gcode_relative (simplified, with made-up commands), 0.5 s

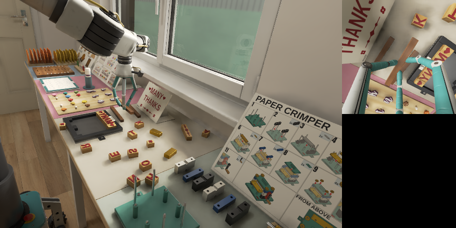R 555 8 57, 0 1 -100, -100 -1 0, 27, tips 0 -10 200, 22 14 199, -20 14 199. Base. Camera 140 -860 495, 56 70 -44, 80 -59 9

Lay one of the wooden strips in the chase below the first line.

G91 G1 X-118.0 Y-22.9 Z1.2 A2.9 B0.1 C-0.3 S12.3
